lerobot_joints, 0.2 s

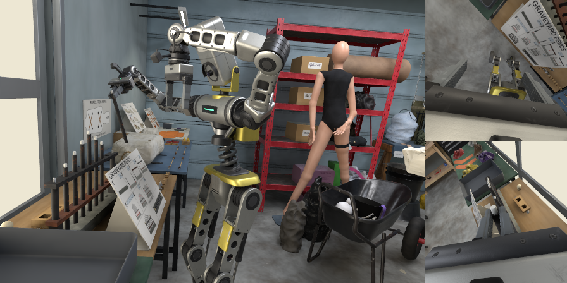R joints 51 85 -19 107 -62 71 -12, 437 -320 507, 56 60 -57, 65 -75 -15, 15. L joints 145 44 -113 105 131 -97 56, 357 188 505, 0 0 -100, 0 -100 0, 110. Torso joints 466. Base. Camera 733 966 541, -55 -82 -17, -83 55 7
{"right_j1.pos": 51.3, "right_j2.pos": 84.8, "right_j3.pos": -19.0, "right_j4.pos": 107.1, "right_j5.pos": -61.7, "right_j6.pos": 70.9, "right_j7.pos": -11.9, "right_grip.pos": 13, "left_j1.pos": 145.4, "left_j2.pos": 43.7, "left_j3.pos": -113.4, "left_j4.pos": 105.1, "left_j5.pos": 131.1, "left_j6.pos": -97.5, "left_j7.pos": 56.0, "left_grip.pos": 100, "t1.pos": 466.3, "forward.pos": 0.0, "left.pos": 0.0, "turn_left.pos": 0.0}

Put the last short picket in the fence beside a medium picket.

{"right_j1.pos": 53.8, "right_j2.pos": 77.1, "right_j3.pos": -18.7, "right_j4.pos": 105.6, "right_j5.pos": -63.6, "right_j6.pos": 69.8, "right_j7.pos": -15.7, "right_grip.pos": 0, "left_j1.pos": 145.4, "left_j2.pos": 43.7, "left_j3.pos": -113.4, "left_j4.pos": 105.1, "left_j5.pos": 131.1, "left_j6.pos": -97.5, "left_j7.pos": 55.9, "left_grip.pos": 100, "t1.pos": 466.3, "forward.pos": 0.0, "left.pos": 0.0, "turn_left.pos": 0.0}
